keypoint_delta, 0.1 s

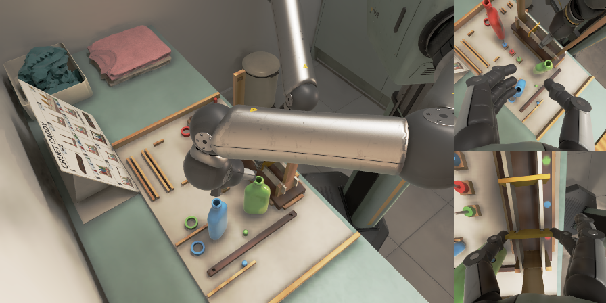R 130 843 601, -11 98 14, 83 1 56, 70, tips 0 -47 145, 23 79 145, 0 41 146, -23 79 145. L -2 639 421, 15 84 52, 97 -2 -24, 46, tips 0 33 144, 23 -31 146, 0 -31 146, -23 -32 146. Base. Camera 949, -1 80 60, 100 1 0

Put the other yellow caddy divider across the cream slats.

R500503500512500508488500491t500520498i500500500m500472494r500500500 L500500500504500498496500500i500501500m500500500r500500500 B500500500
